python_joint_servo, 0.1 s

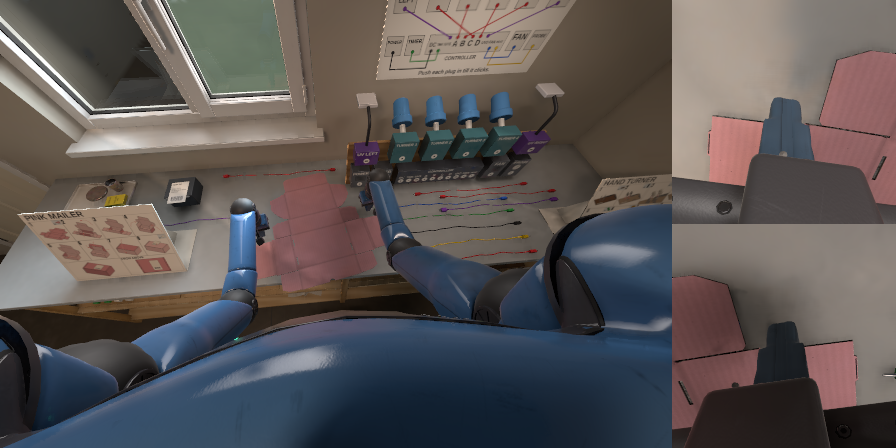R joints 3 26 60 1 -78 -10, 611 -238 47, 12 2 -99, 11 -99 0, 0. L joints 1 15 75 -1 -84 6, 557 227 48, 12 1 -99, 12 -99 0, 0. Torso joints 759. Base. Camera 96 -9 886, 47 -8 -88, -16 -99 0
right.servo_j([0.054, 0.449, 1.039, 0.023, -1.369, -0.170])
right.gripper.move(0.000)
left.servo_j([0.018, 0.269, 1.315, -0.012, -1.466, 0.101])
left.gripper.move(0.000)
torso.move(0.759)
base.move(0.000, 0.000, 0.000)

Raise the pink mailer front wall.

right.servo_j([0.056, 0.447, 1.043, 0.025, -1.368, -0.172])
right.gripper.move(0.001)
left.servo_j([0.018, 0.269, 1.314, -0.014, -1.464, 0.100])
